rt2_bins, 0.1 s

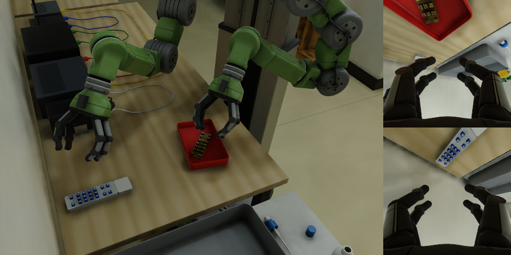R 640 -14 947, 63 21 -75, -31 95 0, 69, tips 19 -43 146, 18 42 146, -18 43 146, -18 -42 146. L 334 155 925, 65 13 -75, -19 98 0, 45, tips 18 31 147, 18 -30 147, -18 -30 147, -18 30 147. Base. Camera 920 558 1555, -58 -47 -66, -66 75 4

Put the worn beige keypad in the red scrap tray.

0 128 128 128 128 128 128 115 128 128 128 128 128 128 128 128 128 128 128 128 128 128 128 128 128 128 164 128 128 128 128 128 128 128 128 128 128 128 128 128 128 128
